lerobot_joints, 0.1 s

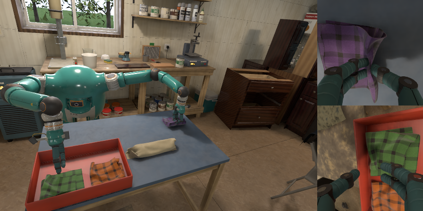R joints 132 40 -81 52 85 -78 -140, 756 -92 135, 44 1 -90, -90 -2 -44, 37, tips 0 -28 146, 12 27 147, -12 27 147. L joints 111 106 -88 74 -74 87 -7, 465 609 40, -5 1 -100, 100 2 -5, 0, tips 0 8 143, 12 -9 145, -12 -10 145. Torso joints 321. Base. Camera 1328 6 689, -79 40 -46, 40 91 11
{"right_j1.pos": 131.6, "right_j2.pos": 40.0, "right_j3.pos": -80.9, "right_j4.pos": 51.6, "right_j5.pos": 84.7, "right_j6.pos": -77.8, "right_j7.pos": -139.6, "right_grip.pos": 30, "right_thumb_x.pos": 0.0, "right_thumb_y.pos": -27.8, "right_thumb_z.pos": 145.8, "right_index_x.pos": 11.5, "right_index_y.pos": 26.7, "right_index_z.pos": 146.7, "right_middle_x.pos": -11.5, "right_middle_y.pos": 26.8, "right_middle_z.pos": 146.7, "left_j1.pos": 110.5, "left_j2.pos": 105.9, "left_j3.pos": -87.5, "left_j4.pos": 73.5, "left_j5.pos": -74.2, "left_j6.pos": 87.3, "left_j7.pos": -6.7, "left_grip.pos": 0, "left_thumb_x.pos": 0.0, "left_thumb_y.pos": 7.9, "left_thumb_z.pos": 142.5, "left_index_x.pos": 11.5, "left_index_y.pos": -8.8, "left_index_z.pos": 144.6, "left_middle_x.pos": -11.5, "left_middle_y.pos": -9.8, "left_middle_z.pos": 144.9, "t1.pos": 321.0, "forward.pos": 0.0, "left.pos": 0.0, "turn_left.pos": 0.0}

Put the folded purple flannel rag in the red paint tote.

{"right_j1.pos": 131.6, "right_j2.pos": 39.9, "right_j3.pos": -80.9, "right_j4.pos": 51.5, "right_j5.pos": 84.7, "right_j6.pos": -77.8, "right_j7.pos": -139.6, "right_grip.pos": 30, "right_thumb_x.pos": 0.0, "right_thumb_y.pos": -27.9, "right_thumb_z.pos": 145.7, "right_index_x.pos": 11.5, "right_index_y.pos": 27.1, "right_index_z.pos": 146.6, "right_middle_x.pos": -11.5, "right_middle_y.pos": 26.9, "right_middle_z.pos": 146.7, "left_j1.pos": 111.1, "left_j2.pos": 107.0, "left_j3.pos": -86.5, "left_j4.pos": 74.0, "left_j5.pos": -74.2, "left_j6.pos": 88.0, "left_j7.pos": -6.8, "left_grip.pos": 0, "left_thumb_x.pos": 0.0, "left_thumb_y.pos": -7.7, "left_thumb_z.pos": 134.0, "left_index_x.pos": 11.5, "left_index_y.pos": 3.7, "left_index_z.pos": 138.3, "left_middle_x.pos": -11.5, "left_middle_y.pos": 4.2, "left_middle_z.pos": 138.4, "t1.pos": 321.1, "forward.pos": 0.0, "left.pos": 0.0, "turn_left.pos": 0.0}
